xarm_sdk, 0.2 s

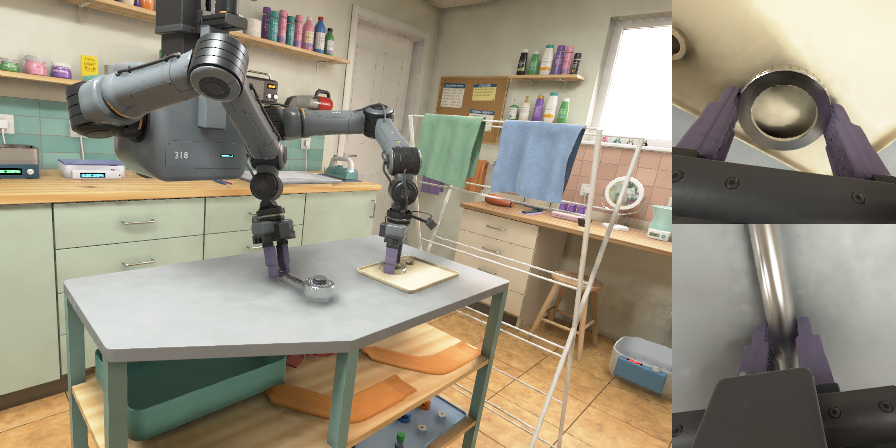R 343 46 20, 34 -2 -94, -8 -100 0, 24. L 479 344 19, 0 0 -100, 39 -92 0, 74. Base. Camera 1055 -629 380, -62 75 -23, 76 65 10
right.set_servo_cartesian([343.1, 46.2, 20.1, -179.7, -20.1, -4.7])
right.set_gripper_position(216)
left.set_servo_cartesian([478.5, 344.3, 19.0, 180.0, -0.2, 22.9])
left.set_gripper_position(667)
base.move(0.0, 0.0, 0.0)

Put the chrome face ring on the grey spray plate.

right.set_servo_cartesian([343.1, 46.3, 20.3, -179.8, -20.1, -4.7])
right.set_gripper_position(4)
left.set_servo_cartesian([479.1, 342.7, 37.3, 180.0, -0.2, 23.6])
left.set_gripper_position(576)
